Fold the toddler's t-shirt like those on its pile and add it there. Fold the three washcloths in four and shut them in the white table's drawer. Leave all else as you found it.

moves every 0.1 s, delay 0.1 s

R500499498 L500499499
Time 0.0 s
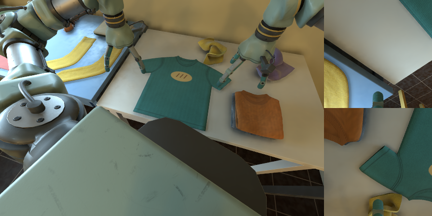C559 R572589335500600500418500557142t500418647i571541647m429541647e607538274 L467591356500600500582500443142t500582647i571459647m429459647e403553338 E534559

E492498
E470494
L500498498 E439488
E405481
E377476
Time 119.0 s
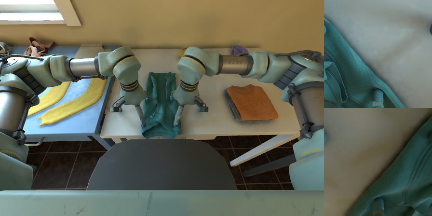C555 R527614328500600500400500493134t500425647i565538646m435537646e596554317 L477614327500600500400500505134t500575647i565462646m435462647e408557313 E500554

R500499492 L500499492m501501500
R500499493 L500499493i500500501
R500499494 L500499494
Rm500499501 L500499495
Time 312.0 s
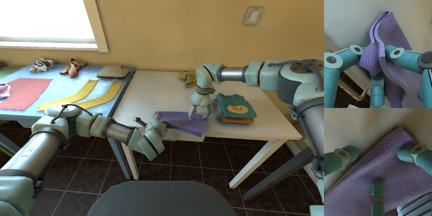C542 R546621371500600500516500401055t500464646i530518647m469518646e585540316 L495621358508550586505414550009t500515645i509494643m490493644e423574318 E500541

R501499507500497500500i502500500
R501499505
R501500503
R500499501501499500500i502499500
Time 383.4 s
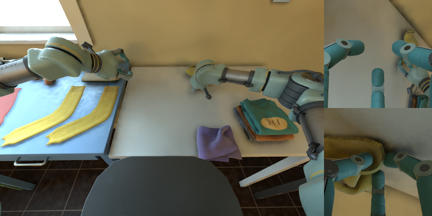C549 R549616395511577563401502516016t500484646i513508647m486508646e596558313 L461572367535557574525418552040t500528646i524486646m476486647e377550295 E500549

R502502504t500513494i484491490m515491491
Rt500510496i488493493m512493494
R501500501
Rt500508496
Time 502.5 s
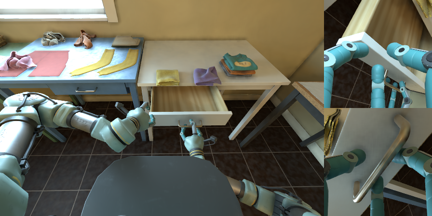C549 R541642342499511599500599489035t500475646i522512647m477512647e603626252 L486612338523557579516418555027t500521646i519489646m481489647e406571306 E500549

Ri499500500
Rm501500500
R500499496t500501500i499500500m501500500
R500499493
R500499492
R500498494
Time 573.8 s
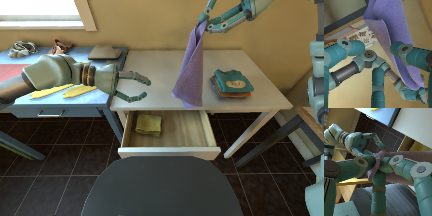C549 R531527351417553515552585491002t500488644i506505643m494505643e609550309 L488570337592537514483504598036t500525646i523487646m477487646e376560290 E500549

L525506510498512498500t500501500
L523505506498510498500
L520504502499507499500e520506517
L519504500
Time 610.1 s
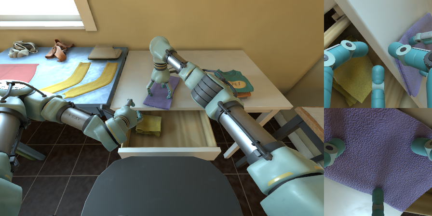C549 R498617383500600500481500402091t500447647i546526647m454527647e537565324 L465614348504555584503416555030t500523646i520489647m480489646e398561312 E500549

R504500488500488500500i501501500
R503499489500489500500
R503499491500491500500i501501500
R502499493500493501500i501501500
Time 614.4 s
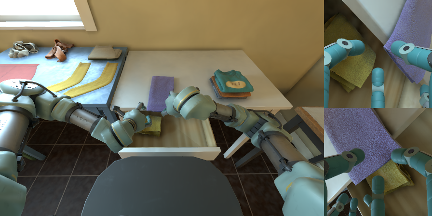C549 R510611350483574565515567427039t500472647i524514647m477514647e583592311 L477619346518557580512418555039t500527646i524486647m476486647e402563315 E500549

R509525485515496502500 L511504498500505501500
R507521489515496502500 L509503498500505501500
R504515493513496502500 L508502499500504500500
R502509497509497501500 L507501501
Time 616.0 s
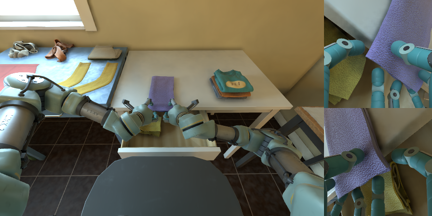C549 R510622356476558578517582445039t500472647i524514647m476514647e592603299 L484622356524557578517418555039t500527646i524486647m476486647e407560318 E500549

hold
hold
hold
R500497499t500501500i499499500m501499500 L501498500i499501500
R499496500t500506498i493496497m507496497 L501497500t500497499i495503498m505503498
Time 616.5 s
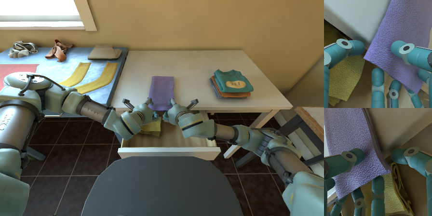C549 R510622356476558578517582445039t500472647i524514647m476514647e592603300 L485622356524557578517418555039t500527646i524486647m476486647e407559318 E500549

R499495500t500511496i486492494m513492494 L501496500t500493498i490506496m510506496
R498495500t500514495i483490492m516490492 L501495500t500492498i490507496m510506496
R499495500 L501495499t500490497i488507495m512507495
R498495499t500508497i493496497m508495497 L502495499t500491496i489507495m511506495
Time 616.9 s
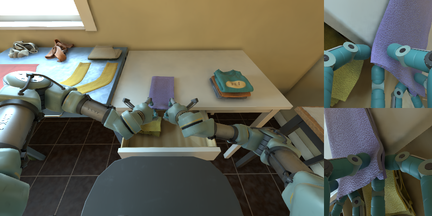C549 R510621356476558578517582445012t500483643i510506641m489507641e591603300 L485621356524557578517418555021t500520644i515492643m485491643e408559318 E500549

R499495500t500506498i496498499m505497499 L501495500t500492497i491505496m509505496
R499495500t500506498i496498499m505497499 L501495500t500494498i494504498m506504498
R500495500t500507498i496497499m505496498 L500495500
R500495500i495497498m506496497 L500495500t500494498i496503498m504504498
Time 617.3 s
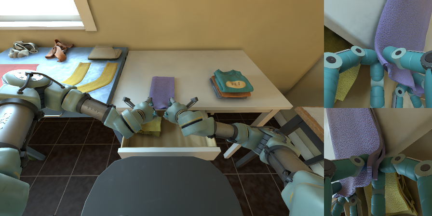C549 R510620357476558578517582445007t500484644i507505641m492506641e591602301 L485619357524557579517418555006t500515643i507495641m493494641e408558318 E500549

R500495500t500508497 L500495500t500493498i495503498m505504498
R500495501t500508497i494496498m507495497 L500495501
R500495501i494496497 L500495501t500493498i495504498
Rt500509496m507495497 L500495501t500492497i494505497m505505498
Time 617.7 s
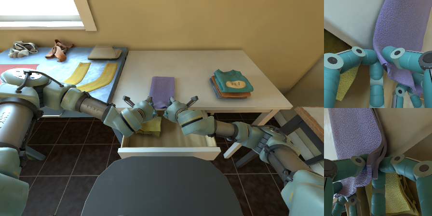C549 R510619357476558578517582445006t500485645i507505642m492506642e591601302 L485618357524557578517418555004t500514644i506495641m495495641e408557318 E500549

R500497500i493496496m508495496
Rt500510496 Lt500491496i493505496m505506497
Rm508494496 Lm505506496
R500498499i493495496 Lt500490496i492505496
Rt500510495
Ri492495496m508493495 Lm506506496
Rt500511495 Li492506495
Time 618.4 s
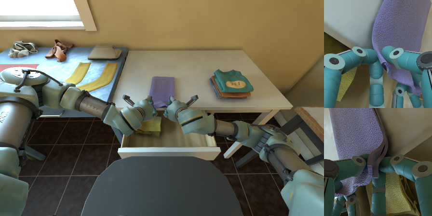C549 R510618357476558578517582445005t500486645i507505643m493506643e591601302 L485617358524557579517418555003t500514645i506495643m495494642e408556318 E500549

hold
Ri492495495m509493495 Lt500490495i491506494
Ri492494495
hold
hold
Rt500512494
Ri491494495m509493494
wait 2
R500495500 L500495499
R500490500 L500490500
R500483502 L500484502
R501478503 L500479503e499479501
R501473504e498489509 L500473504
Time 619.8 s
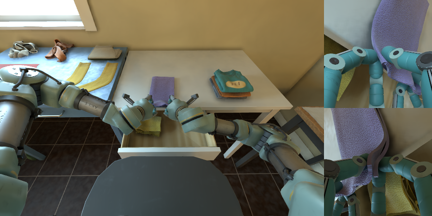C549 R510616358476558578517582445005t500485646i506504643m493506643e590600303 L485615358524557579517418555003t500514645i506495643m495494642e407554318 E500549

R501469504 L499469504
R501467503 L499468503
R501466502 L499467502
R501465500499500500500 L500465500498500500500
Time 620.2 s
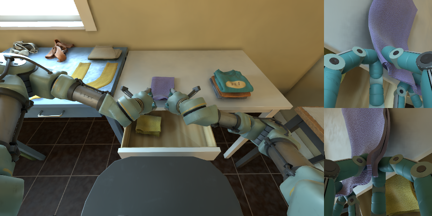C549 R510606360476558578517582445005t500485646i506504643m493505643e589595306 L485606360524557579517418555003t500514645i506495643m495494642e407545318 E500549

R500464498497500500500 L500464498497500500500
R500462495496500500500 L500462495495500500500
R500461491495500500500 L500461492495500500500
R500460489495500500500 L500460489495500500500
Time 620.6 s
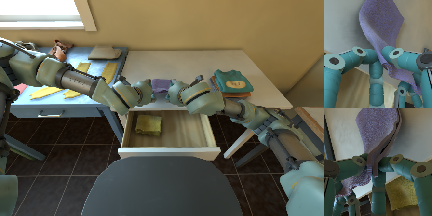C549 R510595360476560577517580443005t500485646i506504643m493505643e588587312 L485594359524560577517420557003t500514645i506495643m495494642e406534316 E500549

R500461487495500500500 L500461487495500500500
R500463486494500500500 L500463486494500500500m507507495
R500466486494500500500e499460511 L500466486494500501500
R501470486494500500500e499463508 L500470486494500500500
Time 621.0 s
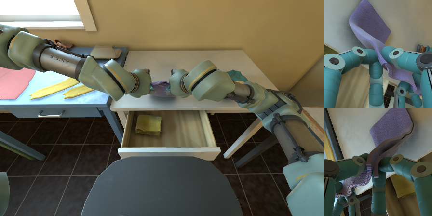C549 R510582356476564573517577438005t500486646i507505643m493506643e587572317 L485582356524564573517423562003t500513645i506495643m495494642e405521312 E500549

R501473487495500500500e500466505 L500473487494500500500
R500475487494500500500e501466504 L500475487494500500500
R500476486494500500500e499468503 L500476486495500500500
R500478485494500500500 L500478485495500500500
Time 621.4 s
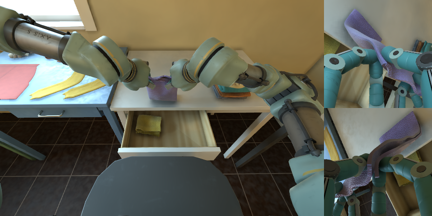C549 R510572351476569568517572433005t500486646i507505643m493506643e588559320 L485572351524569568517428567003t500513645i506495643m495494642e404511307 E500549

R500478485494500500500 L500478485494500500500t500490495
R500479486495500500500 L500479486494500500500
R500481487495500500500 L500481487494500500500
R500485488494500500500m509492494 L500485489495500500500
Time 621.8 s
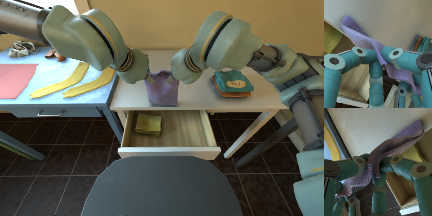C549 R513564345476573563517567428005t500486646i507505643m493506643e590547319 L488564345524574563517433572003t500513645i506495643m495494642e406504301 E500549

R500488490494500500500 L500488491495500500500
R501492493495500500500 L500492493495501501500
R501496496496500500500 L500497496496500500500
R501503499 L500503498
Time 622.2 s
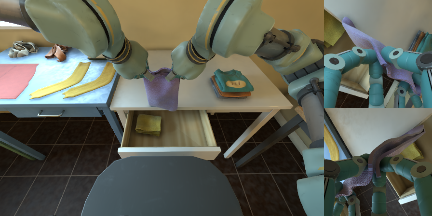C549 R513560342476577559516563424005t500486646i507505643m493506644e591540318 L488560342524577558517437576003t500513645i506495643m495494642e406500298 E500549

R500508500 L500508500499500500500
R500512500 L500511500
R500512500 L500512501
R500510500 L500510500
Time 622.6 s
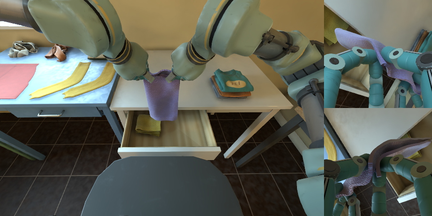C549 R513563342476579557517561423005t500486646i507505643m493506644e591541318 L488562342524579557517439577003t500513645i506495643m495494642e406501299 E500549

R500506500 L500507500
R500503499
hold
hold
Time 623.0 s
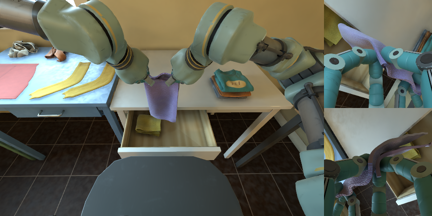C549 R513566342476579557517561422005t500486646i507505643m493506644e591544318 L488566342524579557517439577003t500513645i506495643m495494642e406503301 E500549

hold
hold
hold
hold
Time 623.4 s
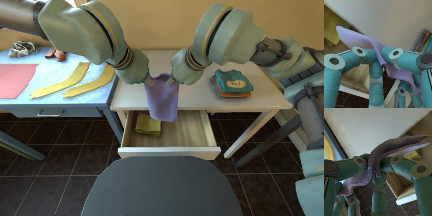C549 R513566342476579557517561423005t500486646i507505643m493506644e591544318 L488566342524579557517439577003t500513645i506495643m495494642e406503301 E500549

hold
hold
hold
hold
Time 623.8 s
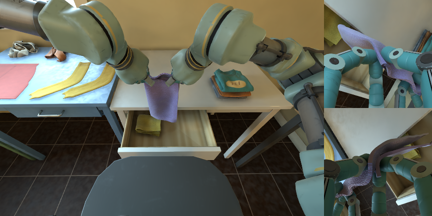C549 R513566342476579557516561423005t500486646i507505643m493506644e591544318 L488566342524579557517439577003t500513645i506495643m495494642e406503301 E500549

hold
R500500502 L500500501
R501501505 L500501505
R501503509 L499503510
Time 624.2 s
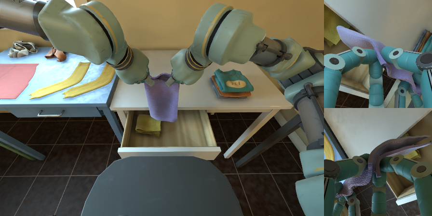C549 R513566343476579557517561423005t500486646i507505643m493506644e591544318 L488566343524579557517439577003t500513645i506495643m495494642e406503301 E500549

R501504513 L499504514e500507506
R501506517e496524502 L499506517
R501507520e496525501 L499507519
R502508521e495526501 L499508521
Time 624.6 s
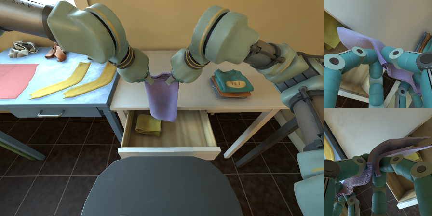C549 R513568347476579557516561422005t500486646i507505643m493506644e591549319 L488568347524579556517439577003t500513645i506495643m495494642e406505302 E500549

R502507522 L499507522501500500500
R501509521502500500500 L499509521
R501508521 L499508521502500500500
R501508521503500500500 L499507521503500500500
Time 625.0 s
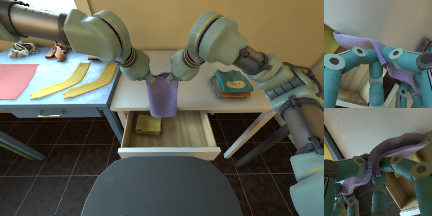C549 R511572356476579557517561423005t500486646i507505643m493506644e586558320 L485572356524579557517439577003t500513645i506495643m495494642e404511306 E500549

R501508521503501500500 L500508521503500500500
R501508521503501500500 L500509521503500500500
R501508521503500500500 L500509521503500500500
R501508521503500500500 L500509521503500500500
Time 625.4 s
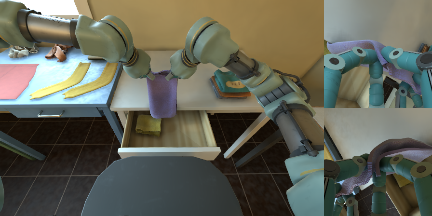C549 R511575364476577559516563424005t500486646i507505643m493506644e585564320 L485575364524577559517437576003t500513645i506495643m495494642e405515309 E500549

R500509520504500500500e490525498 L500509521503500500500
R500510520 L500510520503500500500
R500510520504500500500 L500511519503500500500
R501511519504500500500 L499511519504499500500
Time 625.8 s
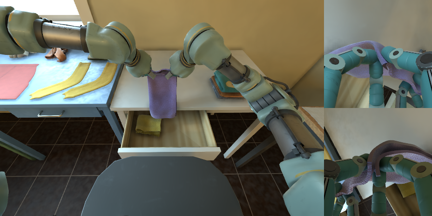C549 R511579371476575562517566426005t500486646i507505643m493506644e582571320 L485579371524575561518435574003t500513645i506495643m495494642e406520312 E500549

R501512519504500500500 L499512519504499500500
R501512518504500500500 L500513519504500500500
R501512518 L500513518503500500500
R501512517503500500500m510493494 L500512517503500500500
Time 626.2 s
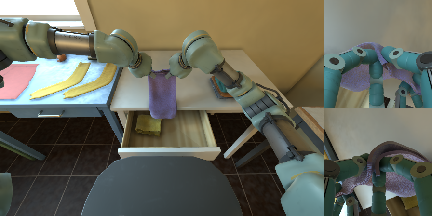C549 R511583378476573564517568429005t500486646i507505643m493506644e580578319 L485583378524573564517432571003t500513645i506495643m495494642e407525314 E500549

R500510515503500500500 L500511514503500500500
R501508511 L500508511
R500505507502500500500 L500505508502500500500
R501502504
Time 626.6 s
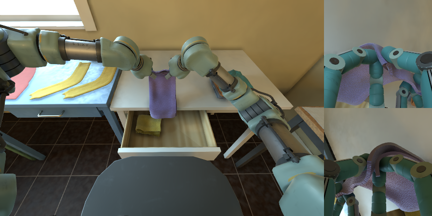C549 R511588384476571566517570431005t500486646i507505643m493506644e578581318 L485588384524571566517430569003t500513645i506495643m495494642e408530316 E500549

L500500501
hold
hold
hold
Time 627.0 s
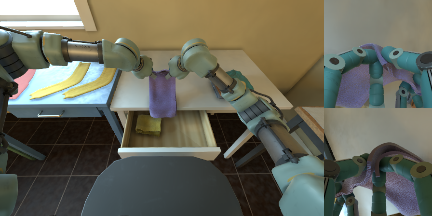C549 R511589386476570567517571432005t500486646i507505643m493506644e578582317 L485588385524570567517429568003t500513645i506495643m495494642e409531316 E500549

hold
R500499500501501500500 L499499500
R500499502 L499499502
R500500505 L499500505501500500500
R501501507501500500500 L500501507
R501502509 L500502509
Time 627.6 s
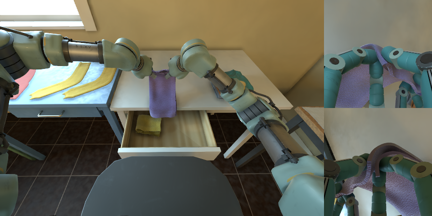C549 R510589387476570568516571432005t500486646i507505643m493506644e578582317 L484589387524570567517429568003t500513645i506495643m495495642e409532317 E500549

R501502510502500500500e494506499 L500502511502500500500
R501502511 L500502511
R501502512502500500500 L500502512
R500502511 L500502511502500500500
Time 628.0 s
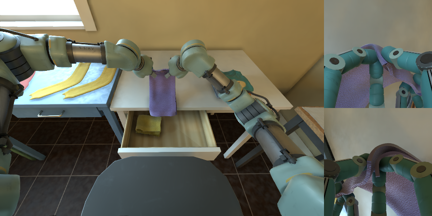C549 R511590391476569569516572433005t500486646i507505643m493506644e576584317 L484590391524569568517428567003t500513645i506495643m495495642e410534318 E500549

R500501510 L500501510
R501501507501500500500 L500500507
R501500505 L500499505
hold
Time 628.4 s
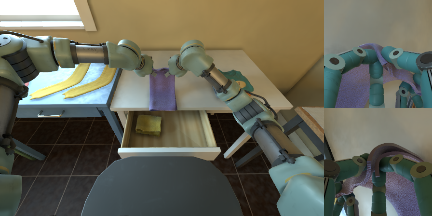C549 R511591394476568569517573434005t500486646i507505643m494506644e575584317 L485591394524568569517427566003t500513645i506495643m495495642e411535318 E500549

L500499500
hold
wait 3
R500501498501500500500 L500501497501500500500
R500504496502500500500 L500504496
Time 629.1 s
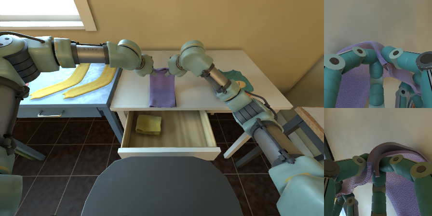C549 R511592395476568570517573434005t500486646i507505643m494506644e575584317 L485591395524568569517427566003t500513645i506495643m495495642e411536319 E500549

R501508494503500500500 L499509494502500500500
R501512492503500500500 L499512492503500500500
R501515490504500500500 L500515490504500500500
R500517489504500500500 L500517489505500500500
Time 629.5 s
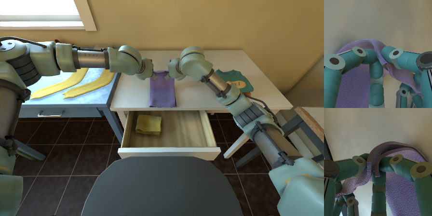C549 R511595393476566571517575436005t500486646i506505643m494506643e576587316 L484595393524566571517425564003t500513645i506495643m495495642e410538319 E500549

R500516487504500500500 L500516487505500500500
R500514485504500500500 L500514485504500500500
R500512482504500500500 L500511482504500499500
R500509479504500500500 L500510479504500500500
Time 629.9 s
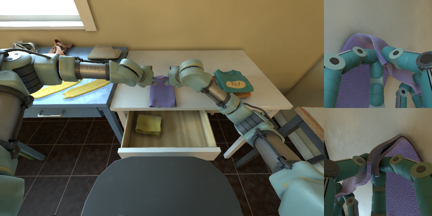C549 R511601389476562575517578440005t500486646i506505643m494505643e578593312 L485600389524562574517422560003t500514645i506495643m495495642e409544318 E500549

R500508477504500500500e505518487 L500508477504500500500
R500507477504500500500t500513494 L500507476503500500500
R501507477 L500507477503500500500
R501507478503500500500 L500507478
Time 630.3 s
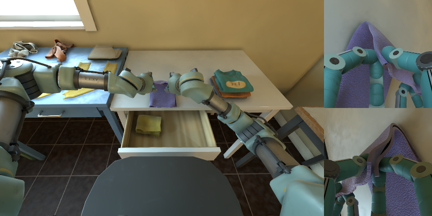C549 R510604382476559577516581444005t500486646i506505643m494505643e580599308 L485604382524559577517419556003t500514645i506495643m495495642e406549318 E500549

R502507478i490493494m510493494 L501508479502500500500
R502507479 L502507479
R504507480 L504507480
R505507481m510492493 L506507480
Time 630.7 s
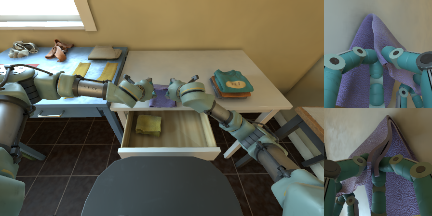C549 R511607375476557578516582445005t500486646i506505644m493506644e583603304 L485607375524557578517418555003t500514645i506495643m495495642e405553317 E500549

R505507481 L507506481
R505506482 L506507482
R503506483 L504507484
R502507485 L502507485
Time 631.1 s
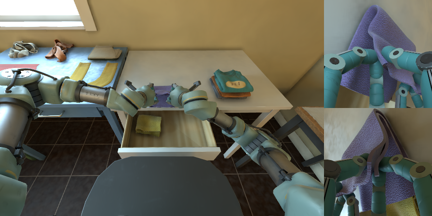C549 R513609369476557579516582445005t500486646i506504644m494505644e585606301 L487609369524557578517418555003t500514645i506495643m495495642e406556317 E500549

R501507486 L501507486
R500507487 L500507487
R500507489 L500507489
R500506491 L500506490
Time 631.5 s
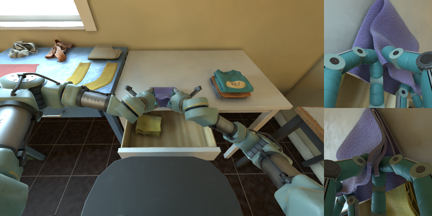C549 R513612365476557579516582445005t500486646i506504644m494505644e586609298 L487612365524557578517418555003t500514645i506495643m495495642e406559317 E500549

R500505492 L500505492
R500503494e499506496 L500503494
Re498504497
hold
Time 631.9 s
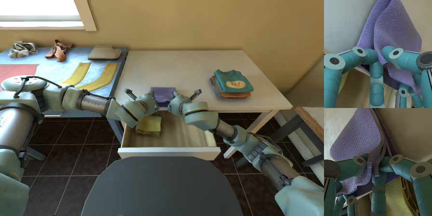C549 R513614362476557578516582445005t500486646i506504644m494505644e587610296 L487614363524557578517418555003t500514645i506495643m495495642e406561317 E500549

hold
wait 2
R500500499 L500500499
R500501499 L500501499
R500503499 L500502499
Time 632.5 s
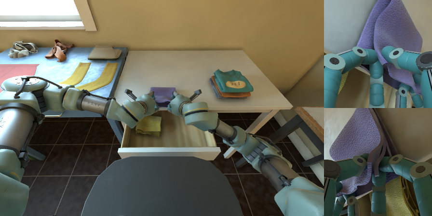C549 R513615362476557578516582445005t500486646i506504644m494505644e586611295 L487614363524557578517418555003t500514645i506495643m495495642e406561317 E500549

R500504499 L500504499
R500505498 L500505498
R500504497 L500506497
R500503495 L500504495
